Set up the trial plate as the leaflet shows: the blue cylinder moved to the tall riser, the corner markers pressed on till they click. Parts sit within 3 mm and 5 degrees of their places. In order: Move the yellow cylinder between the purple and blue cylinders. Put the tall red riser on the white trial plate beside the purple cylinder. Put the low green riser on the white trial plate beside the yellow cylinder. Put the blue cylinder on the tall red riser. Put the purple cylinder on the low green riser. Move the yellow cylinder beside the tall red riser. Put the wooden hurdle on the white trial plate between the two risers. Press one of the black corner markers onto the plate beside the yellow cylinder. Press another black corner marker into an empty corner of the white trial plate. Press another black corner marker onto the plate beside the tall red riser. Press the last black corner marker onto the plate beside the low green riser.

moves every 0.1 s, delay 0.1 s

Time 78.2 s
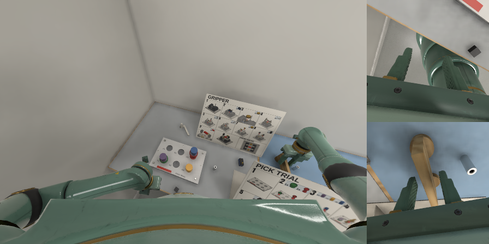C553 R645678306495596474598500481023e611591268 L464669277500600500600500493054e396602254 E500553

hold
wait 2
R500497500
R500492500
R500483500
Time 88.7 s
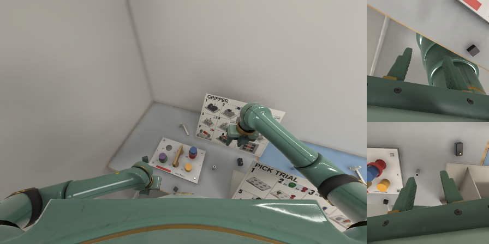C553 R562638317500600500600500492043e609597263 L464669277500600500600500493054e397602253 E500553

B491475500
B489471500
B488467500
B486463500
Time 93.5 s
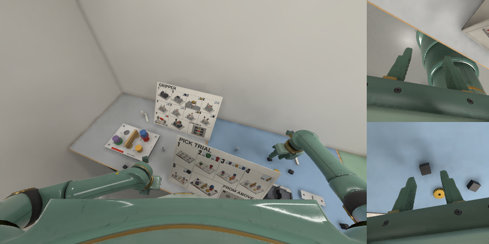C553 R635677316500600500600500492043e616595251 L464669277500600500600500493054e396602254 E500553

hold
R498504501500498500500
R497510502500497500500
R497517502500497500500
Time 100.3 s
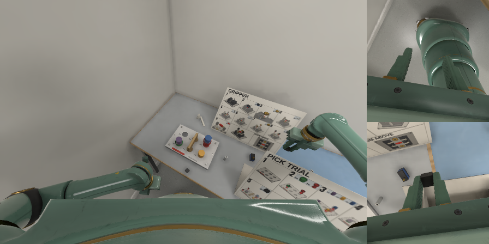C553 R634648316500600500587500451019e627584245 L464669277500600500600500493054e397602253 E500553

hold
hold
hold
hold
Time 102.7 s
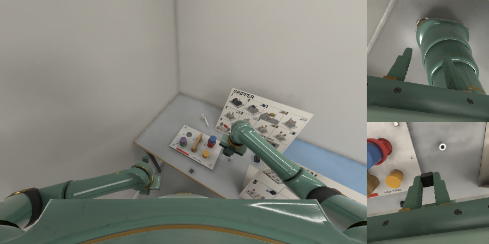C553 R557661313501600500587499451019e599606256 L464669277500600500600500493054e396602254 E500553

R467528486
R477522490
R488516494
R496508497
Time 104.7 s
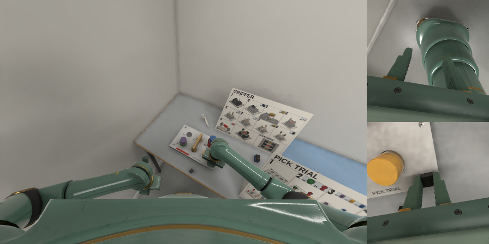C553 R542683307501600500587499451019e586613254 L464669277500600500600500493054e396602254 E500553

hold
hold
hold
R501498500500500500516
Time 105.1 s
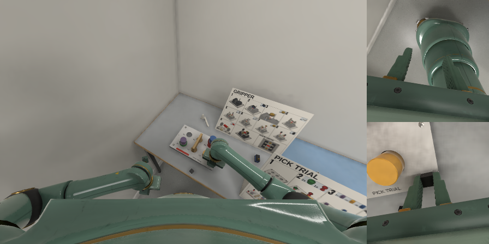C553 R542683307501600500587499451019e586613253 L464669277500600500600500493054e396602254 E500553

hold
hold
hold
hold
R499500500
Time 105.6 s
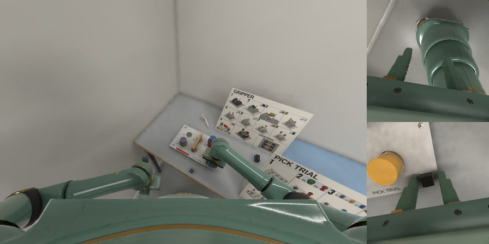C553 R542683307501600500587499451035e587613253 L464669277500600500600500493054e396602254 E500553

hold
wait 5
R499500499
hold
hold
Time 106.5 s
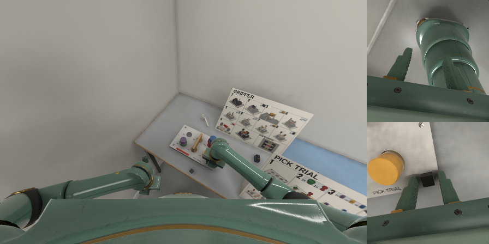C553 R542683307501600500587499451035e586613253 L464669277500600500600500493054e396602254 E500553

hold
R500493500 L507500503500503500503
R502485500 L515500506500506500496
R509475500 L526500511500511500500
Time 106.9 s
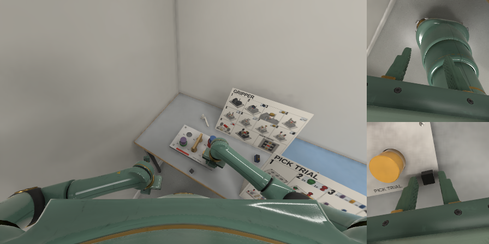C553 R541681307501600500587499451035e587613253 L466669278500600500600500490057e397603254 E500553

R518469500 L536501515500515500496
R531475500 L541501518500517500500
R542485500 L542500519500518500497
R546491499 L543500518500518500500
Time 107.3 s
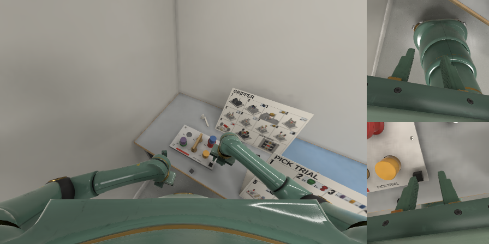C553 R551670307501600500587499451035e594610251 L481670285500600500595500468042e410607262 E500553

R543494499 L542500518500518500500
R531500499 L542501519500518500500
R518504499500500501500 L542501519500518499500
R509504500 L541502518500517499500
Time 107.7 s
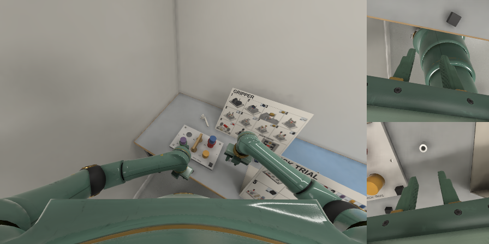C553 R567668307500600500587500451035e605604247 L500671293500600500582500443042e429608272 E500553

L538505516500516500500
L526510511500511500500
L513513506501505499500
L504508502501502499500
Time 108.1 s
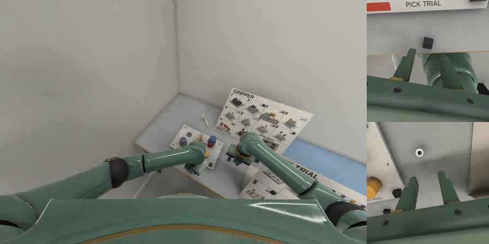C553 R568669306500600500587500451035e607604246 L514674299499600499569500428042e445606277 E500553

L500503500
L499500500
hold
L499501500
L499506500500499500500
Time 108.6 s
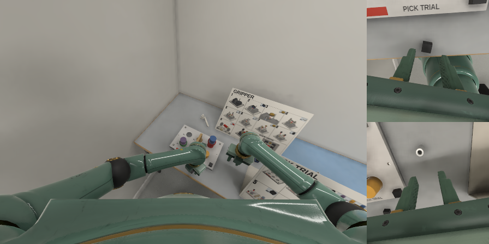C553 R568669307500600500587500451035e607604246 L514675299500600500568500427042e447606277 E500553

L499511500500498500500
L499517500500497500500
L498521500500497499500
L499519499
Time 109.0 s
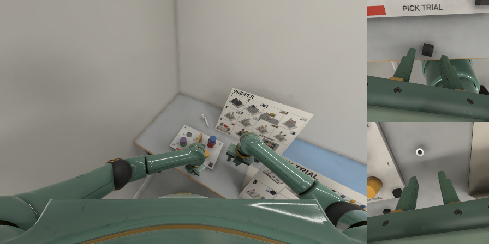C553 R568669307500600500587500451035e607604246 L514680300500600500570500429042e448607276 E500553

L500514499
L500507500
hold
hold
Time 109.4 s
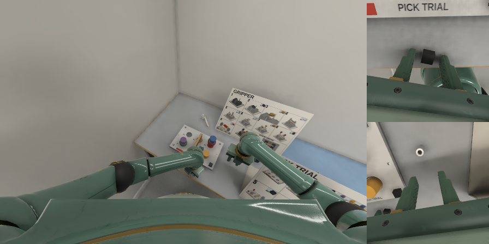C553 R568669307500600500587500451035e607604246 L514687300501600500571499430042e450607275 E500553

L500499500500500500467
hold
hold
hold
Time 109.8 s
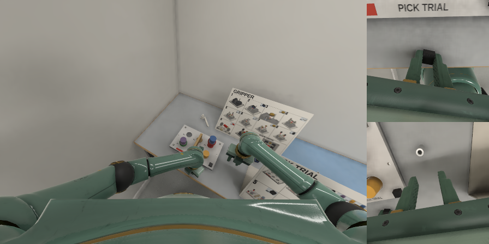C553 R568669307500600500587500451035e607604246 L514686300501600500571499430019e450607275 E500553

L499499500
L500494500
L500488500
L500480500
L500474500e492496507
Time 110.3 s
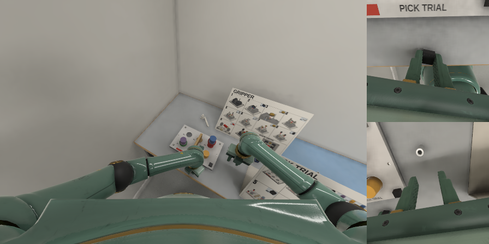C553 R568669307500600500587500451035e607604246 L514684300501600500571499430020e449607275 E500553

L500477499
L499484499
L500492500
hold
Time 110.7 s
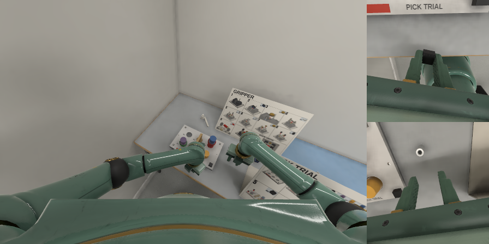C553 R568669307500600500587500451035e607604246 L514675300501600500571499430020e446606277 E500553

hold
hold
R502495504500498500500 L498491501500498500500
R505488510500495500505 L495483503500496500500
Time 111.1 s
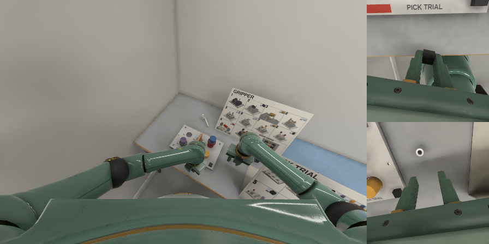C553 R568669307500600500587500451035e607604246 L514674300501600500571499430020e446606277 E500553

R509479518500491500500 L488480507500490500500
R514472524500486499504 L481481511500484501500
R518468526500484500500 L477481513500482500500
R520466525500483500500 L476482514500481500500
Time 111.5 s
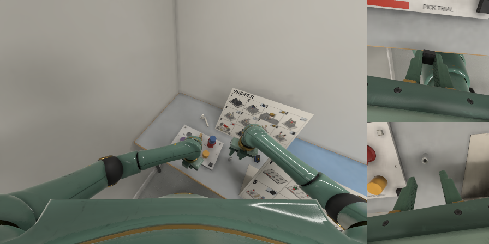C553 R572661314500600500593500463040e609600252 L509666303501600500581499441020e440605279 E500553

R522466521500483500500 L477483514500481501500
R524469518500483500500 L477483514500481501500
R526474514500483500506 L477483513500481500500
R528478511500484500500 L477483513500482500500
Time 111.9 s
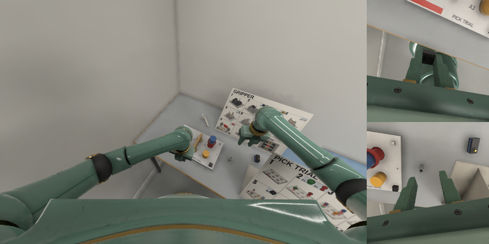C553 R582647323500600500599500488039e615592259 L499658309501600500594500467020e432604280 E500553

R530481508501484500500 L477484513500482500500
R531483505501483500497 L479486513500483501500
R532485501500484499500 L484494510500487501500
R531487499500485499500e510490493 L489501506500491500500
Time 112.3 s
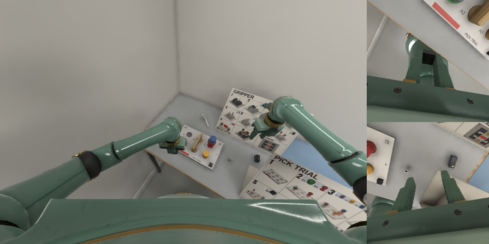C553 R595638327500600501599500514042e621586260 L489651315501600500600500493020e424601281 E500553

R523495498500489500500 L495503502
R515502497500493500500 L499501500500499500500
R508503499 L500500500
hold
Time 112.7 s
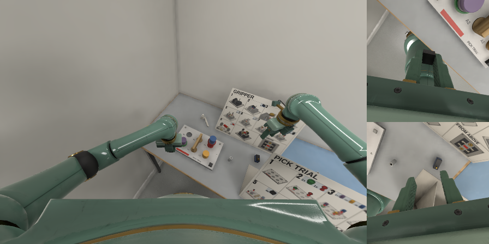C553 R605636327500600500595500530042e624583257 L486652316500600500600500502020e423601281 E500553

hold
R499499499
B500500499
B502497492
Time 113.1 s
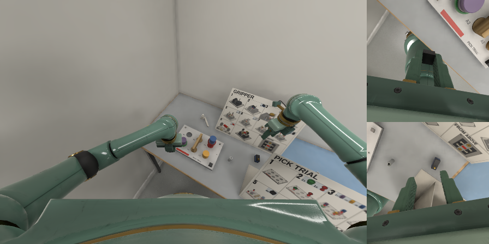C553 R606636327500600500595500531042e624583257 L486652316500600500600500502020e423601281 E500553

B505490480
B508483466
B510477453
B512472442
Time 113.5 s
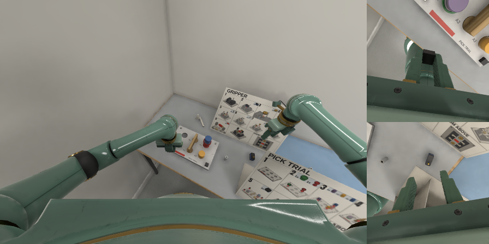C553 R606636327501600500595499531042e625583257 L487652316501600500600499501020e424601281 E500553

B513468433
B514465428
B515464427
B515465430
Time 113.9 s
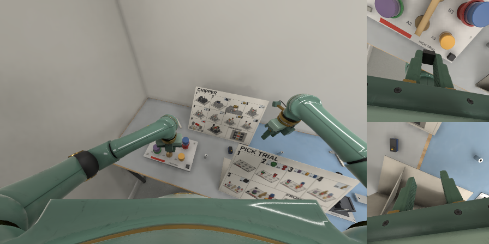C553 R606636327500600500595500531042e624583257 L486652316500600500600500501020e423601281 E500553

B514468434
B512472442
B510477453
B508483465
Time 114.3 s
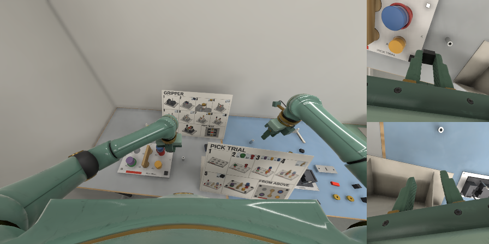C553 R606636326500600500595500531042e624583256 L486652316500600500600500501020e422601280 E500553

B505490479
hold
hold
hold
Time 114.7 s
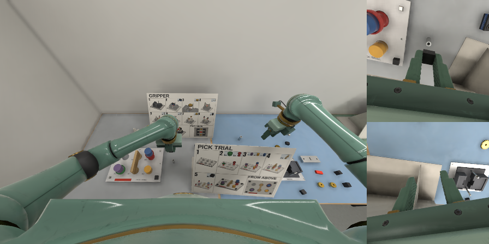C553 R605636326500600500595500531042e623583256 L486652316500600500600500501020e422601280 E500553

hold
L501500500
hold
hold
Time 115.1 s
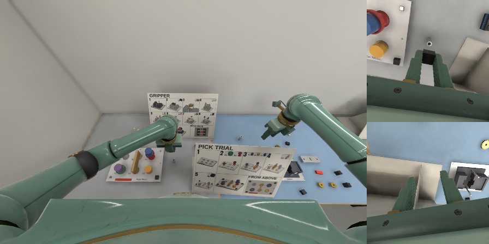C553 R606636327500600500595500531042e624583257 L486652316500600500600500501020e422601281 E500553

L491500501
L482500503
L467501505
L455502507
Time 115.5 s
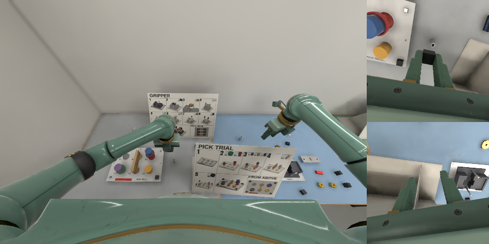C553 R606636327500600500595500531042e624583257 L482652317500600500600500501020e419600280 E500553

L448503507
L447502508
L447502509
L447504508500501500500
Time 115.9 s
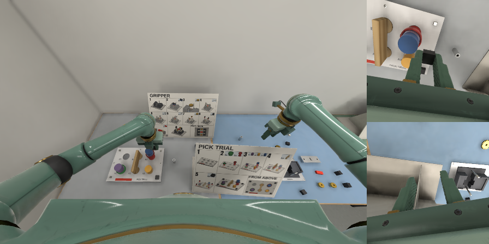C553 R606636327500600500595500531042e624583257 L461653320501600501600499501020e404597275 E500553

L447508508
L447513508
L449517508
L450518508e488497487
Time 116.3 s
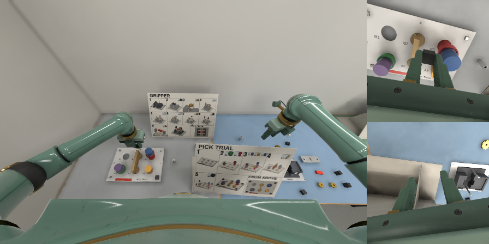C553 R606636327500600500595500531042e624583257 L438657324501600500600499500020e392592268 E500553

L450519508
L451520507
L452520507
L456521507
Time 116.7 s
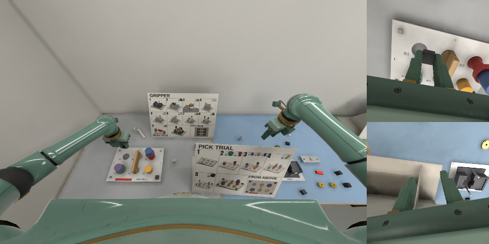C553 R606636327500600500595500531042e624583257 L416666328501600500600499500020e388590264 E500553

L469519504500501501500
L484515502
L494508501
hold
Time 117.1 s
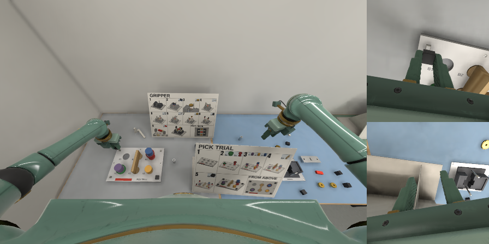C553 R606636327500600500595500531042e624583257 L402674330501600500600499500020e389591264 E500553

hold
hold
hold
L501500500500500499500
hold
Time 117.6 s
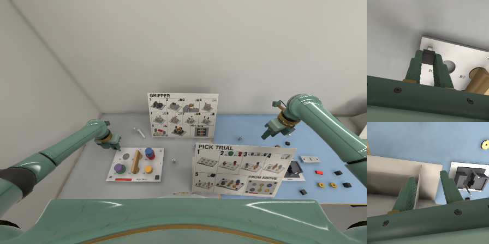C553 R606636327500600500595500531042e624583257 L402674330500600500600500500020e389591264 E500553

L501499500
hold
hold
hold
L500506500
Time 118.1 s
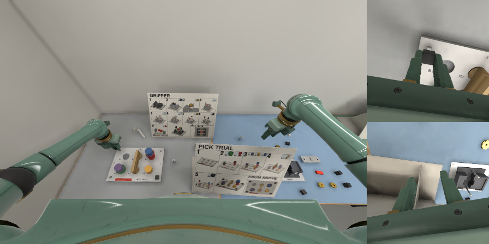C553 R606636327500600500595500531042e624583257 L402674330501600500600499500020e389591264 E500553

L501512499
L502514499
L501513499
L501510500
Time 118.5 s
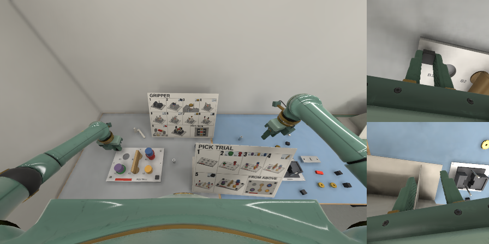C553 R606636327500600500595500531042e624583257 L403679330501600500600499500020e391593265 E500553

L500508500
L500507500
L500506499
L500506500
